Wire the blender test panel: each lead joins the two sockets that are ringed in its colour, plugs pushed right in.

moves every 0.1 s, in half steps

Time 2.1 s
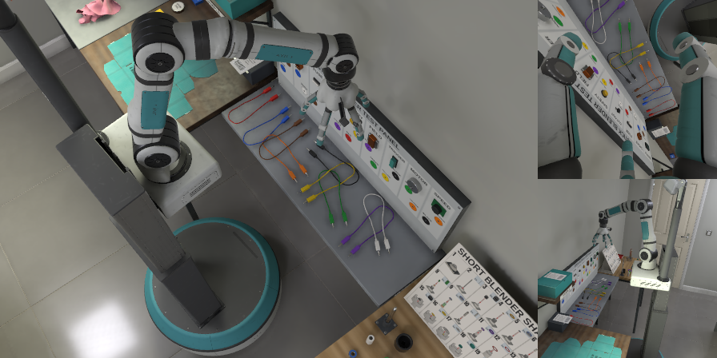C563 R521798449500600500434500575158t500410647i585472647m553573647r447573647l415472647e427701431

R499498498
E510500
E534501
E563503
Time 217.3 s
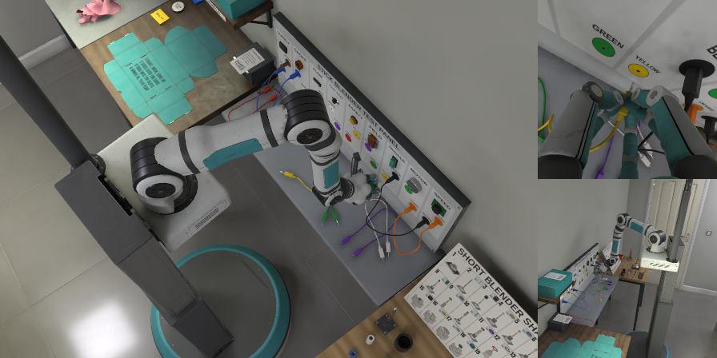C563 R553886438560570538533522408007t500489641i506497639m506507641r497513642l489491643e499742411

Rm486482483
Rt500515490i482507485
R497498500m485481482r511475480l525515479
hold
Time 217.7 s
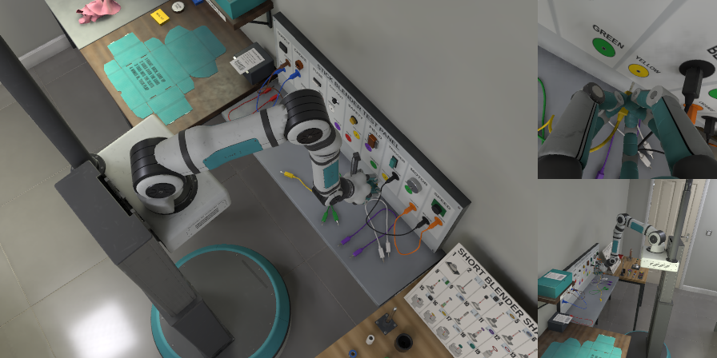C563 R553886439560570538533522408006t500489642i506497639m506507641r497513643l489491643e499742411

hold
hold
hold
R505500504503500497500
R509500508504502495500
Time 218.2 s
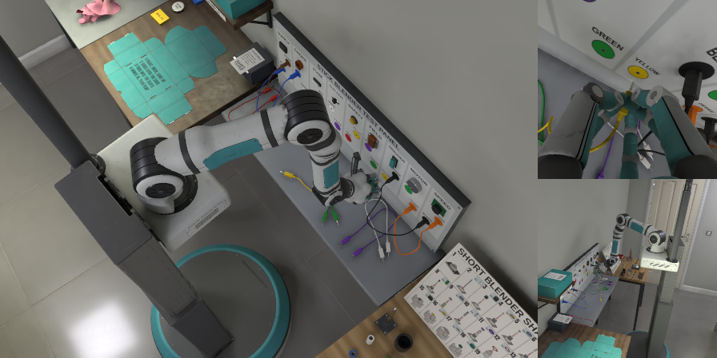C563 R553886439561569539533522408006t500489642i506498639m506507641r497513643l489491643e499742411

R511500509504502495500
R511498509
R509498508
R509498505
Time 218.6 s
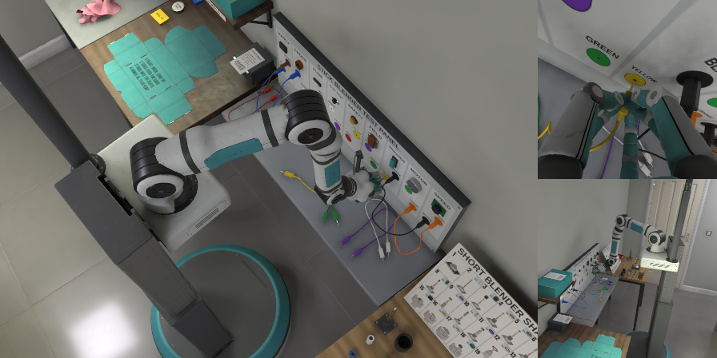C563 R556886441563567539533523408006t500489642i506498639m506507641r497513643l489491643e499744412

R507498504
R506498505
hold
hold
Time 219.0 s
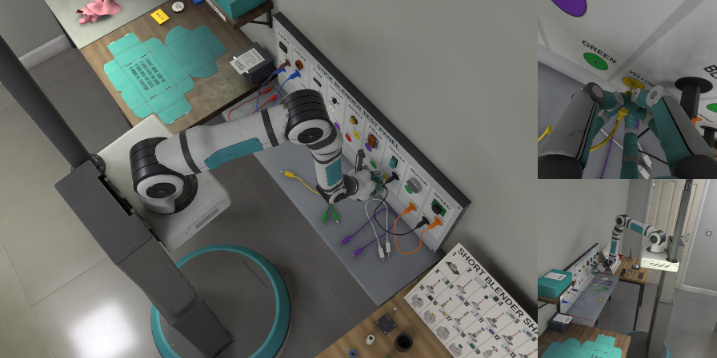C563 R557886442563567539533523408006t500489642i506498639m506507641r497513643l489491643e499744413

hold
hold
R505498504t500524481i472510472m479472468r518467465l535519464
R509498508t500526478i470511468m478471464r519465461l537519460
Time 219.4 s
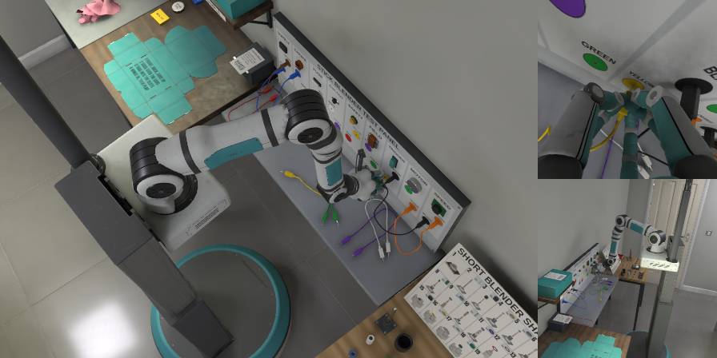C563 R558886442563567539533523408006t500490641i505498639m506508641r498513642l489492643e499744413

R512498507t500526477i469510467m477470462r519464459l537520458
R517498511
R518498513
R515498510t500525478
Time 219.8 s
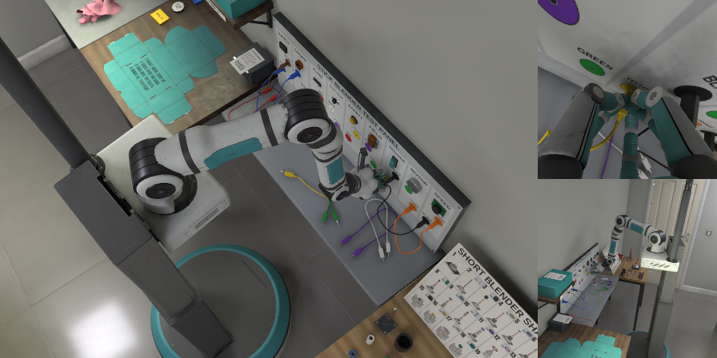C563 R559886443563567539532523408005t500491641i505498638m506508641r498513642l489491643e499745414

R518498513
R520498514
R520498514
R517498511
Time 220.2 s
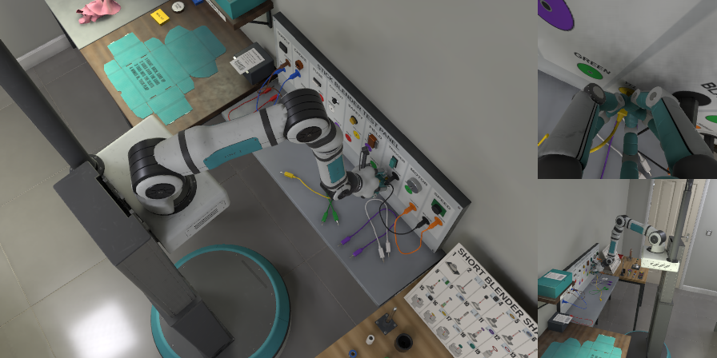C563 R561886444563567539532523408005t500491641i504499638m506508641r498513642l489491643e499745414

R505498504
R500498500
R498500499
hold
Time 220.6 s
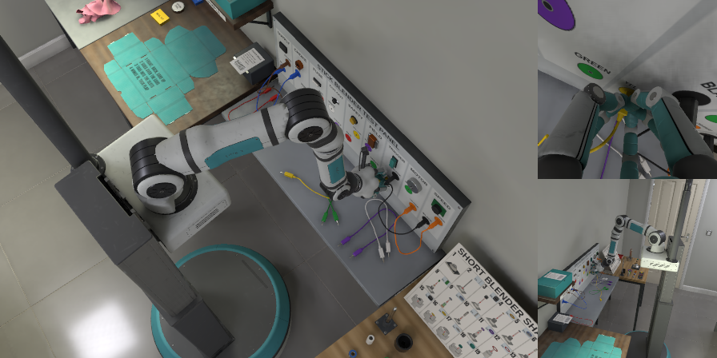C563 R560886444563567539532523408005t500491641i505499638m506508641r498513642l490491643e499745414

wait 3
Rt500525479i470510468m478470463r520465460l537519459
Rt500516487i480507481m484478477r514474474l528515473
R498498499t500496500i503499500m498498497r500494495l505506494
Rt500481505i521493507m510514505r488511503l485498503
R498498499t500481505i523493508m512518506r487513504l481498504
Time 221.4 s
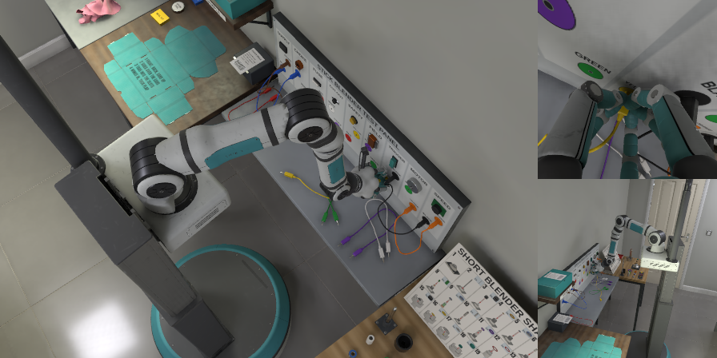C563 R560886444563567539533523408013t500485642i509496640m508510641r495515643l487491643e499745414

Rm513519506r486513505l480498504
Ri517495505m511514504r490506503l489500502
Ri517495505m507509502r496501501l497501501
Ri518494505r499498500l501501500
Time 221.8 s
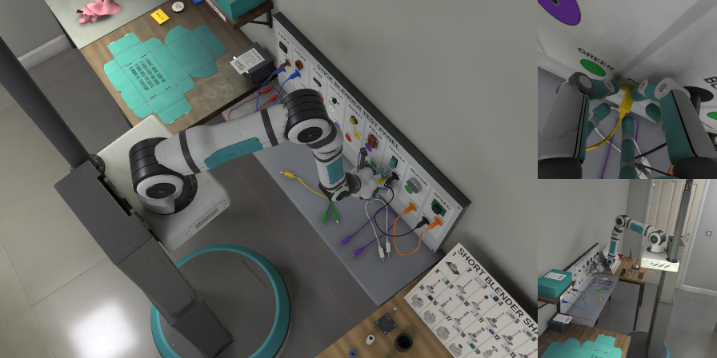C563 R559887443563567539533523408049t500470646i519494643m521529648r481526647l469490647e499745414

R504494501i519494505m502502500
R501492498i520493505m501500500l502500500
R495486493i520493505m499498500
R486476488i519493505m498497500l501500500
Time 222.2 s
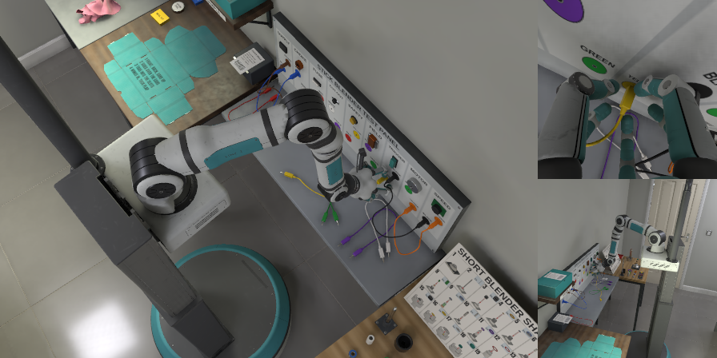C563 R558886443563567539533523408049t500470646i528491646m522530648r482524647l471491647e499744413

R474462481m497496499
R461450472m497496499
R455436467i496501499m498495499
R453424469i489504498m499495499
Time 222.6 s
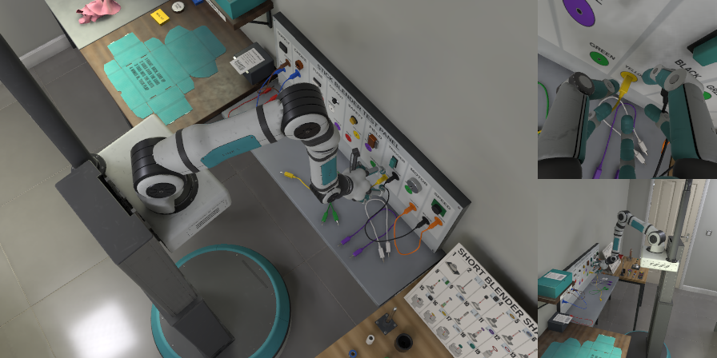C563 R553878438563567540533523408046t500470646i542486650m518528647r482524647l471491647e497733409

R460424477501496498500i488504497
R466432487501490498500m499499500
R473448495501482498500
R472466502501474498500
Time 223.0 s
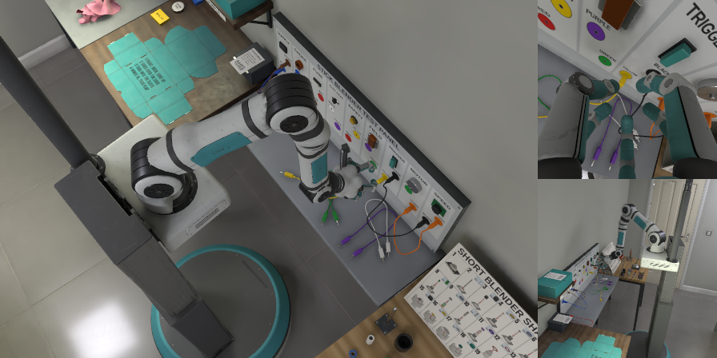C563 R544863434561566543538523410044t500470646i530490647m518524647r482524647l471491647e492719404

R472484508501468498500
R471494512500466500500
R473498514500464500500
R473498514500462500500
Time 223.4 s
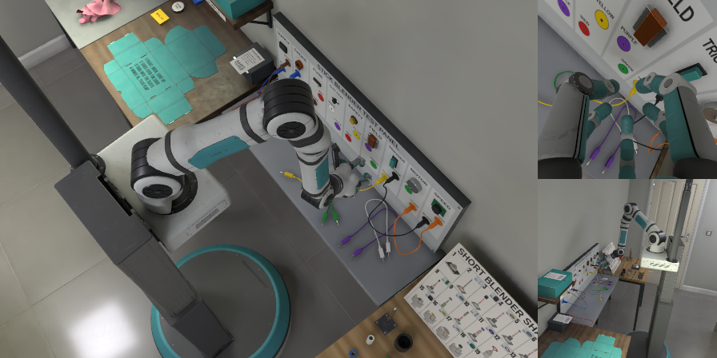C563 R538860437550566556558523422044t500470646i529490646m517524647r482524647l471491647e491718400

R471498512502464501500
R471498512502464501500
R470500514502464501500
R472500515500462500500
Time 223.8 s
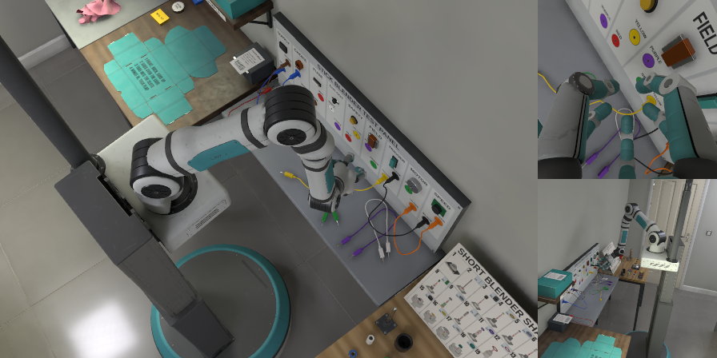C563 R532860440533566568577524440044t500470646i529490646m517524647r482524647l471491647e492719397

R473498514500462500500
R470498514500464500500
R470498514500464500500
R472498515502464501500
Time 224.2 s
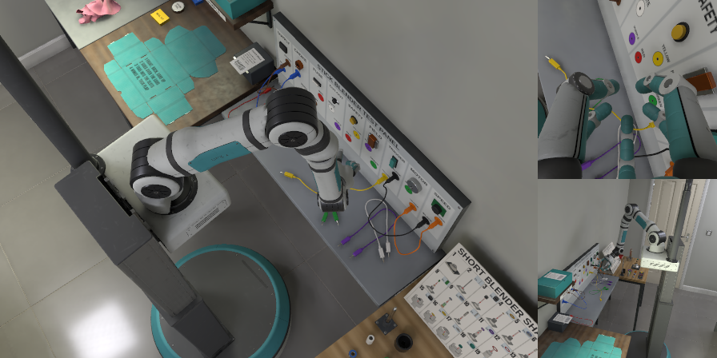C563 R525860444511566574591523466044t500470646i529490646m517524647r482524647l471491647e493720396

R470498517502464501500
R466498519500462500500
R460498519500462500500
R456498521500464500500
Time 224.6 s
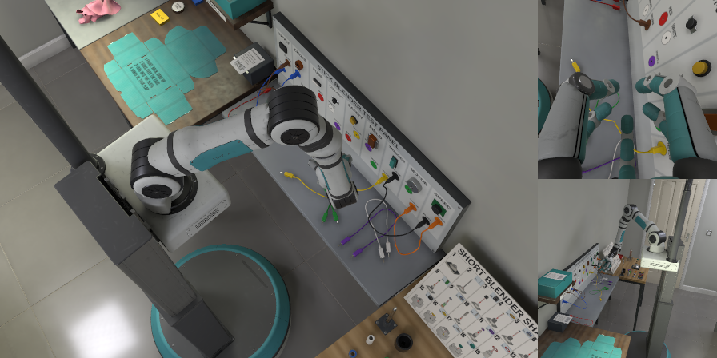C563 R517860448490566575597524493044t500470646i529490646m517524647r482524647l471491647e493721399

R455498522500464500500
R454498524500464500500
R453498525500464500500
R453498525502464501500
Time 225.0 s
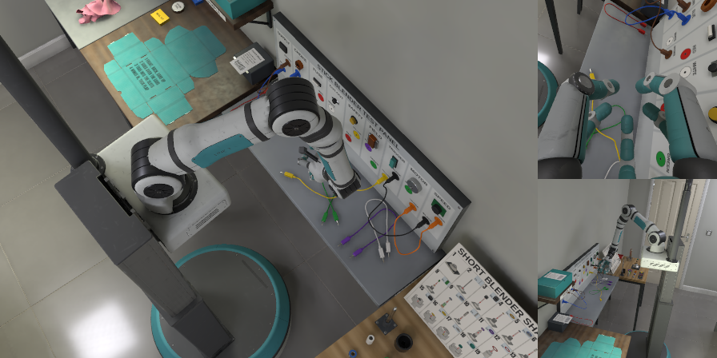C563 R507860453470566569595524519044t500470646i529490646m517524647r482524647l471491647e493722405

R454500524502464501500
R457506524500464500500
R461520522500464497500
R469540521498464496500
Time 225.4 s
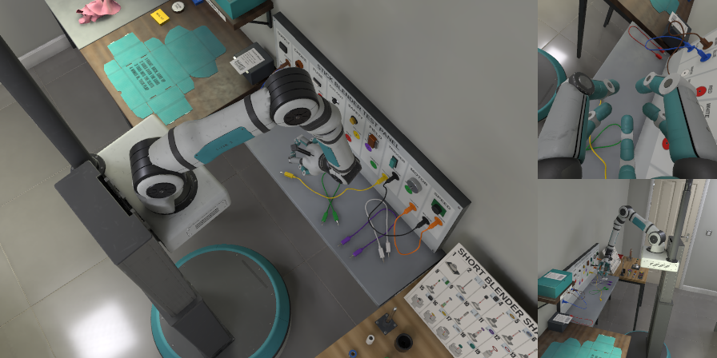C563 R497862458453566559587523544044t500470646i529490646m517524647r482524647l471491647e493725413

R477562518495464496500
R484580516495464496500
R488592514495464493500
R490596515496466492500
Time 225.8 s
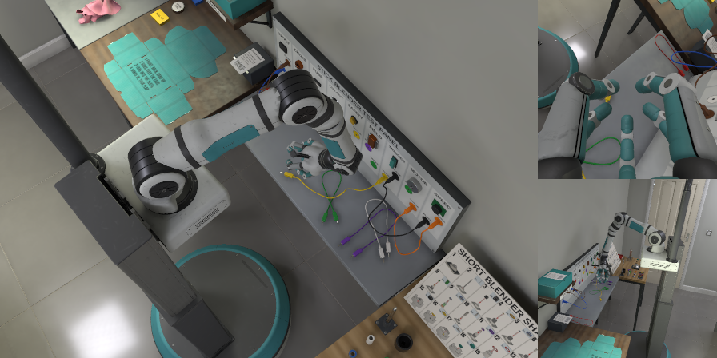C563 R493879462441569542573522565044t500470646i529490646m517524647r482524647l471491647e496740423

R490594512495472493500
R488590511497478495500
R488578508498484496500
R488566505498490496500
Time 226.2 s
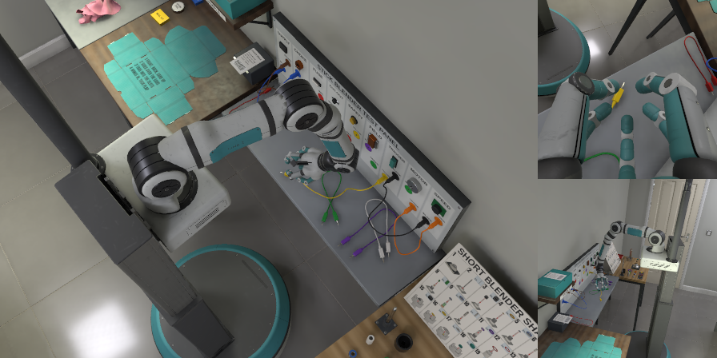C563 R491898464437572529560522577044t500470646i529490646m517524647r482524647l471491647e495759430

R489550504
R493534502
R497516500
hold
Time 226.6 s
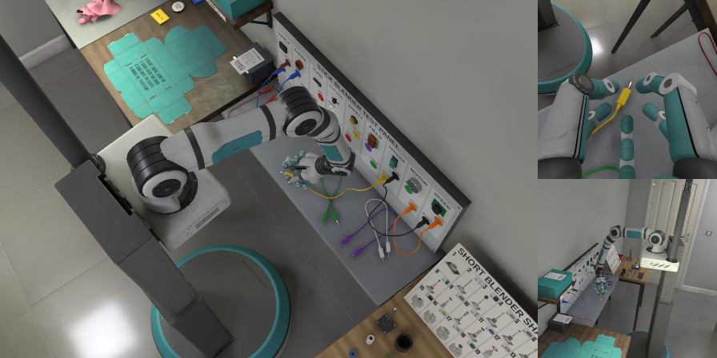C563 R490907465437573528559522578044t500470646i529490646m517524647r482524647l471491647e495766431

R498498499
hold
R497500500
R495506503
R489512509
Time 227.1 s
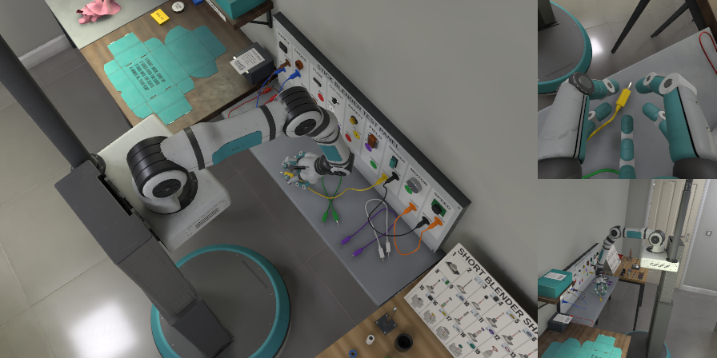C563 R489908465437573528559522578044t500470646i529490646m517524647r482524647l471491647e495767431

R486518514
R483524514
R485526511501500498500
R489524507
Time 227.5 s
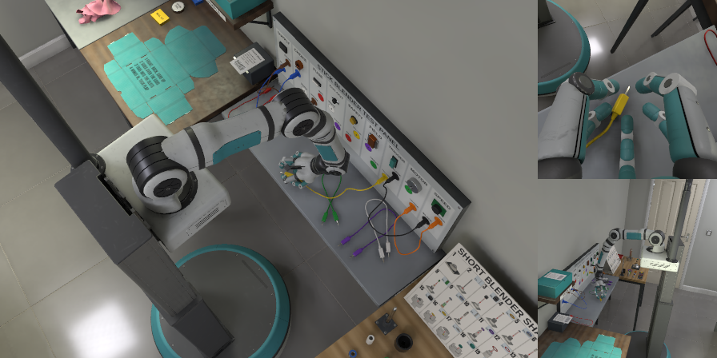C563 R486913469438573528559521578044t500470646i529490646m517524647r482524647l471491647e493772434

R495516503
R496512499
hold
hold
hold
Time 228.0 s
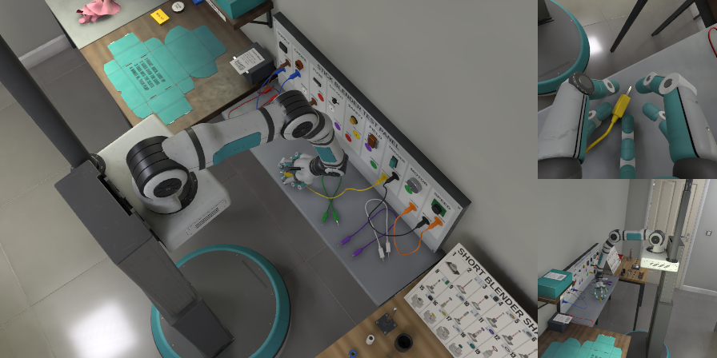C563 R486915469438573528560521578043t500470646i529490646m517524647r484524646l473490646e492774434

R498504499t500503500i497501500m498497500r501497500l502502500
R498506499t500507500i494502500m496494500r503495500l506503500
R497506497t500510500i491503500m494492500r504493501l508504501
Rt500505500i490503500m497495500r501497501l503502501
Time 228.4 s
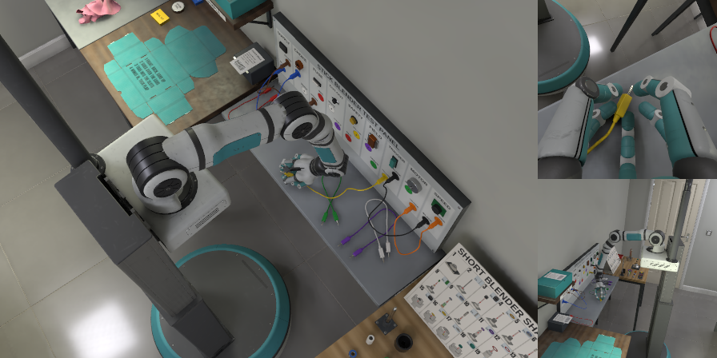C563 R486916469438573528560521578028t500478647i523492647m513518647r488518646l480492647e492775434

R498500496t500505500i495502500m497495500r501497501l503502501
Rt500501500i499500500m499498499r499499500l501502500
Rt500506497i492503495m494492495r505491495l509505495
Rt500514492i481506488m487483487r511482487l520508487
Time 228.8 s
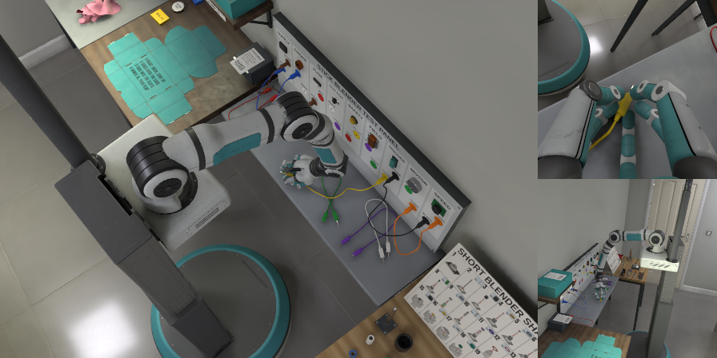C563 R486917469438573528560521578018t500483645i516495644m509512644r491516645l484493646e492775434

Rt500519488i474509481m483478481r516475480l528511479
Rt500517489i478507483m486481482r513475480l526513479
Rt500512491i483506487m488484485r510478483l523514481
Rt500511492i484506488r509479484
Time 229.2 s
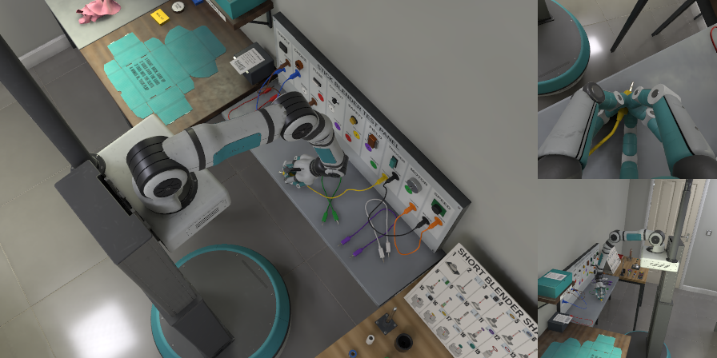C563 R486916469438573528560521578006t500490641i508497640m506507641r496513642l488491643e492775434

Ri485506488m488485486r509479485l522514482
Ri484506488m488484486r509479484l523514481
Rt500512491i482506486m487483484r510477482l525515479
R501490498t500513491m487482483
R503480497i482507485r510476481l525515478
R507470495500502500500
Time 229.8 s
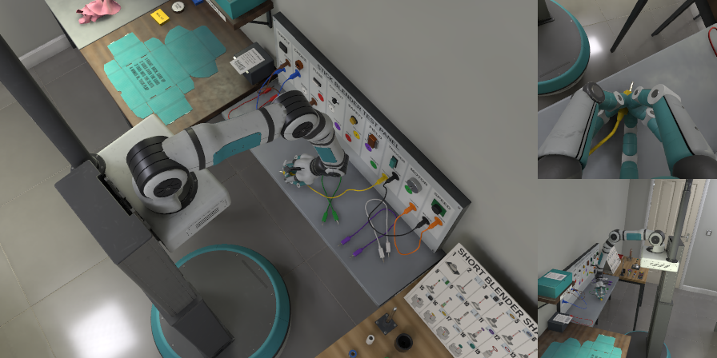C563 R486915468438573528560521578005t500490641i508497640m506507641r497513642l488491643e493774434

R512464495502506501500r511477481l525515479
R514462496502514501500
R517464496502522501500
R518470497503528503500
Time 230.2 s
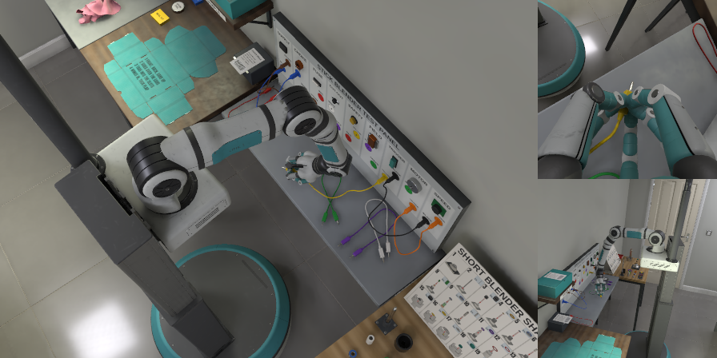C563 R489908468440573533565521573005t500490641i508497640m506507641r497513642l488491643e495766431

R518474497503532503500
R518476497503536503500
R518476497503536503500
R518476497503536503500l525514479
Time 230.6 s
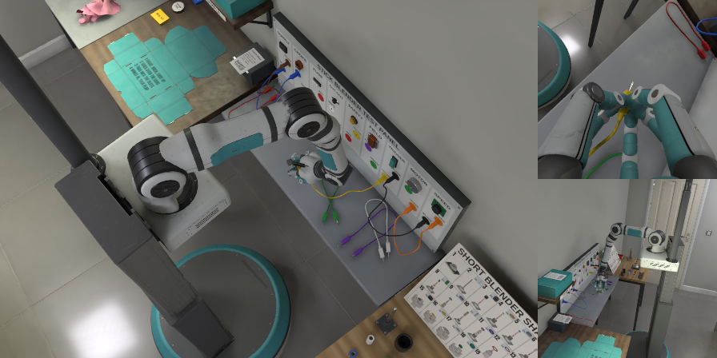C563 R493903468449571548581521555005t500490641i508497640m506507641r497513642l488491643e497760426

R518476497504536501500
R517476499504536501500
R517476499503534503500
R518476500503534503500
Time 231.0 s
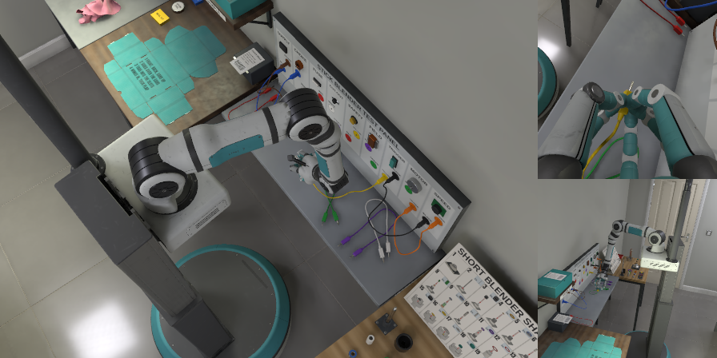C563 R498897468464569563593521530005t500490641i508497640m506507641r497513642l488491643e498755421

R518476500503536503500
R517476499503536503500
R517476499503536503500
R517476499503534503500
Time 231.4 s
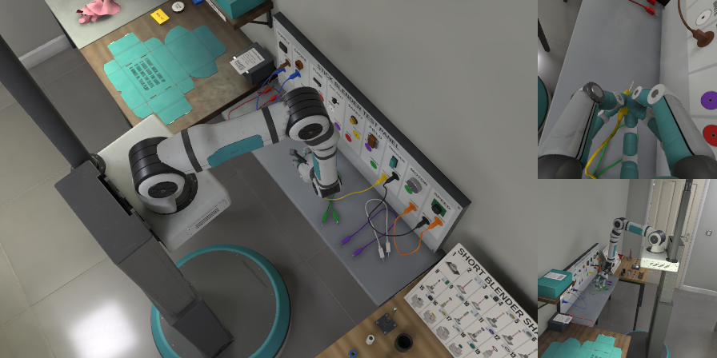C563 R503892469481567572597523504005t500490641i508497640m506507641r497513642l488491643e499750419

R517478499505534504500
R518478497503534505500
R518478497502534507500
R518476497502534510500
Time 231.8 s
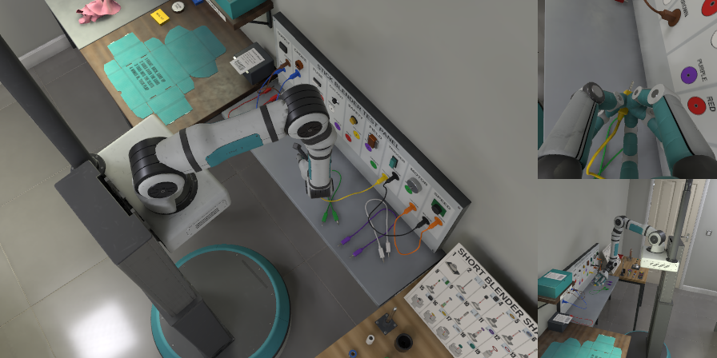C563 R508888469498565576594527480005t500490641i508497640m506507641r497513642l488491643e498746418

R518476497504534511500
R519478495504534511500
R519478495504534511500
R519478495504534511500
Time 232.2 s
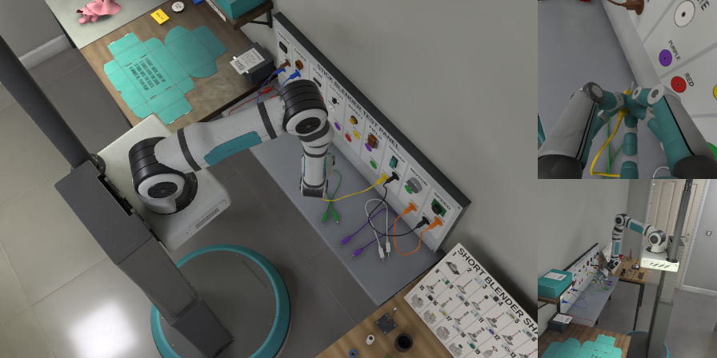C563 R513883468512563576583535458005t500490641i508497639m506507641r497513642l488491643e497742417

R518478497504534511500
R520478498504534511500
R519478495503532513500
R519478495503532513500
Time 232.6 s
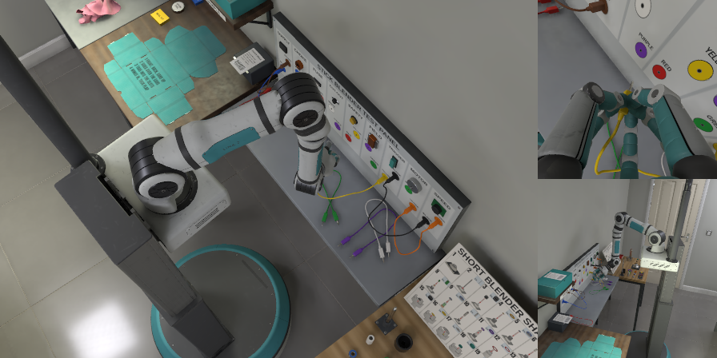C563 R517879468524563574569543442005t500490641i508497639m506507641r497513642l488491643e496737419

R521476497504534511500
R520478498504534511500
R520478498504534511500
R520478498504532511500
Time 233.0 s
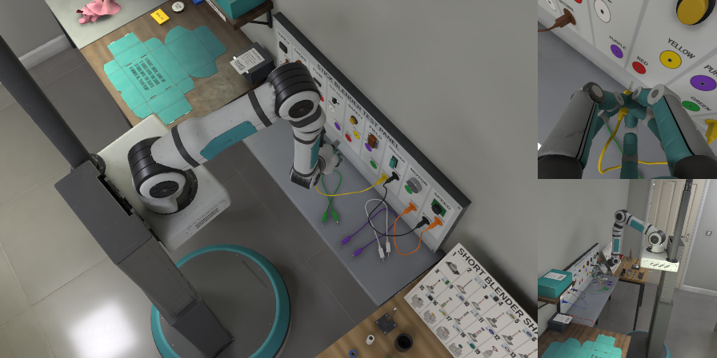C563 R522874467537564567545550427005t500490641i508497639m506507641r497513642l488491643e493732422

R521478500502530510500
R526482503501526508500
R526486509502518507500
R525492511502512504500
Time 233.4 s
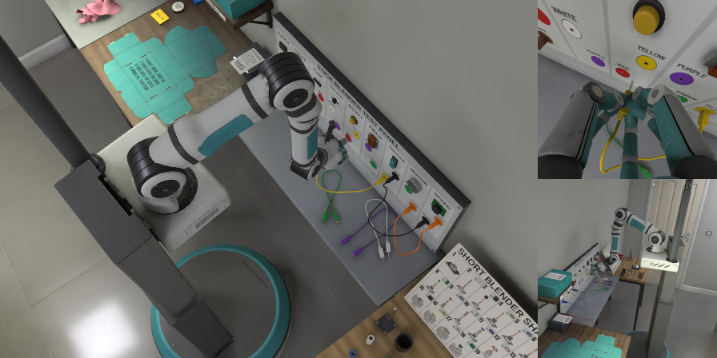C563 R528871468544566561528554421005t500490641i508497639m506507641r497513642l488491643e490728425

R521494510
R510496506
hold
Rm486483483
hold
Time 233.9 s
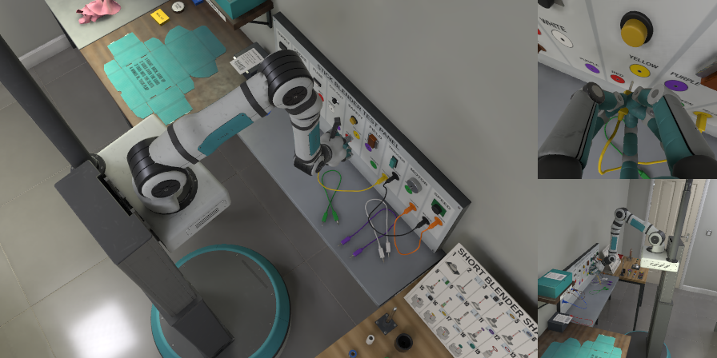C563 R531870469546566560525554420005t500490641i508497639m506507641r497513642l488491643e490728426

hold
hold
R506500502502508494500
R510500506505514491500
R511500509
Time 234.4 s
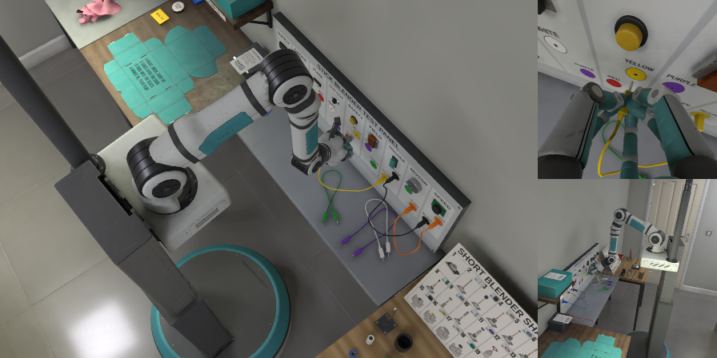C563 R533870470551563558523555420005t500490641i508497639m506507641r497513642l488491643e489729428

R510500506501504498500
R509498505
R507498504
R507498504
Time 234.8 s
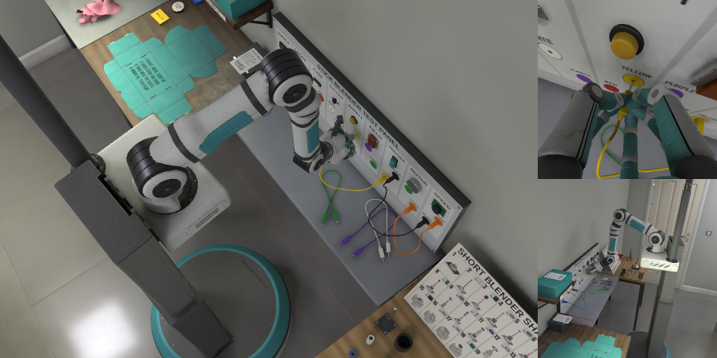C563 R535870472552563558522555420005t500490641i508497639m506507641r497513642l489491643e489730429

R507498504
hold
hold
hold
R504498501t500521482i472510472m480474469r516468466l534518464
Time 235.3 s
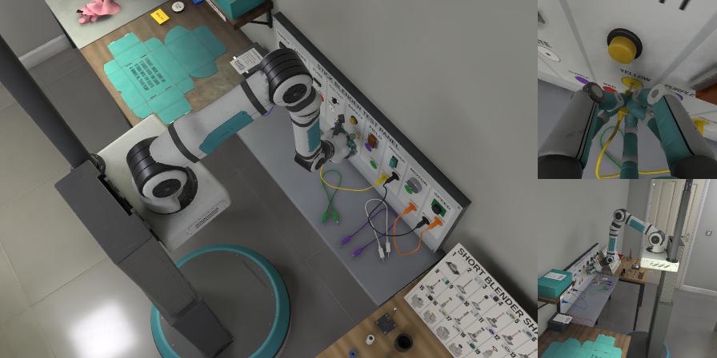C563 R536870473552563558522555420005t500490641i508497639m506507641r497513642l488491643e489730429

R509498505t500524480i470511468m479472465r518466462l536519460
R512498507t500523480i470511468m478472464r518466462l537519459
R515498510t500523480
R518500513
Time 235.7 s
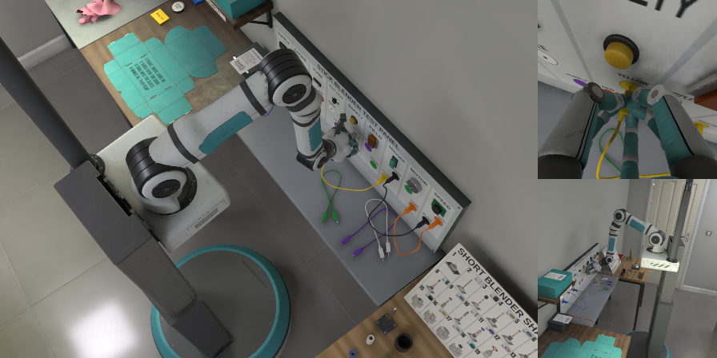C563 R537870474552563558522555420004t500491640i507497639m507506640r499512641l489492643e489731430

R515498510
R518498513
R520498514
R520498514
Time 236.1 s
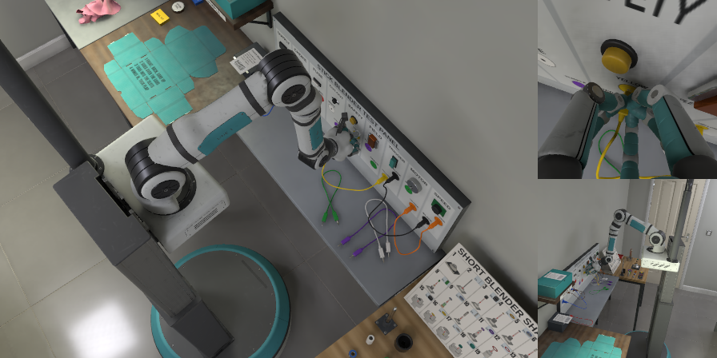C563 R538870474552564557522555419004t500491640i507497639m506506640r499512641l489492643e489731430

R515500513
R506500505
R498498499
R497498497
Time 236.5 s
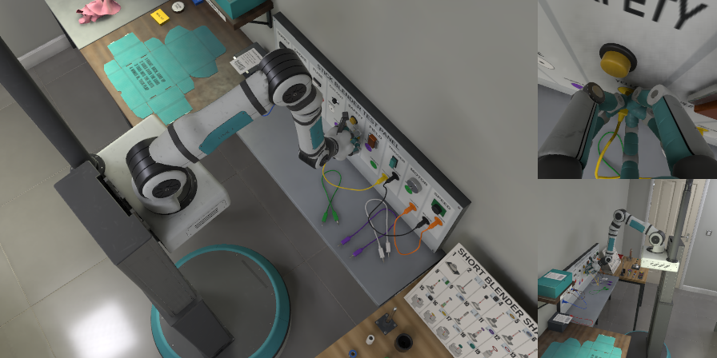C563 R539870475552563557522555420004t500491640i507497639m506506640r499512641l489492643e489731430

Rl536519459
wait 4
R497498497
hold
hold
Rt500512491i483506486m487484485r510480484l522511483
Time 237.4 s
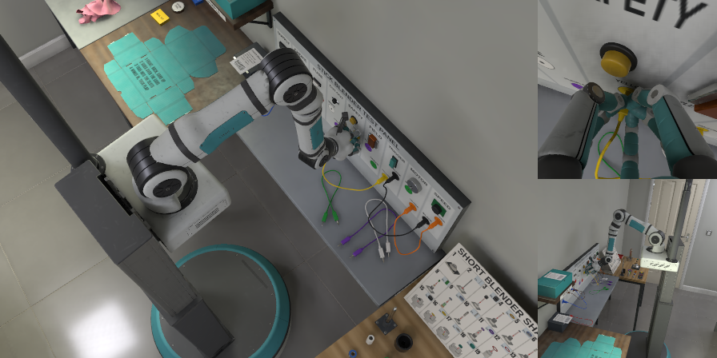C563 R539870475552563558522555420004t500491640i507497639m507506640r499512641l489492643e489731430

Rt500501500i499500500m500499500r500499500l501500500
R495498496t500499500i501500500m500501500r500501500l499500500
Rr500500499
R498500499t500497500i503500501m502503501r497501500l497500500
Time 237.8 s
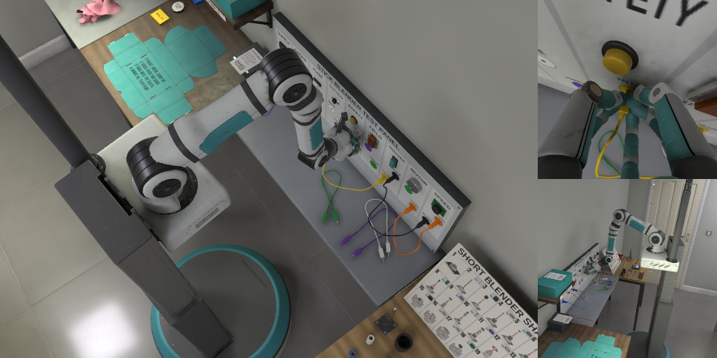C563 R538870474552563558522555420011t500488641i510496640m508509642r497516643l487490644e489731430

Rt500490503i510497504m505509503r492505502l491500501
Rt500485504i515496505m508513504r490509503l487499502
Rt500487504i514496505m507512504r489509503l488500502
Rt500492502i512496503m505508502r491505501
